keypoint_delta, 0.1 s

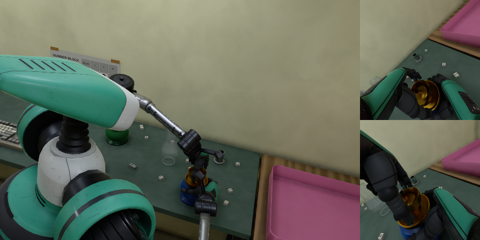R 154 805 916, -46 51 73, 84 0 54, 96, tips 16 -19 119, 22 98 126, 5 102 126, -12 102 123, -28 99 105. L 150 738 912, 2 100 -1, -44 0 -90, 80, tips 15 1 124, 24 -95 125, 7 -94 125, -10 -40 66, -22 -39 60. Base. Camera 868, 5 49 87, 99 -11 0

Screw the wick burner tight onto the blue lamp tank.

R500504501506499504495500497t497513504i497483502m501491501r501497500l500500500 L501502499541501487451501517t500501500i500500500m500500500r500500500l500500500 B500500500
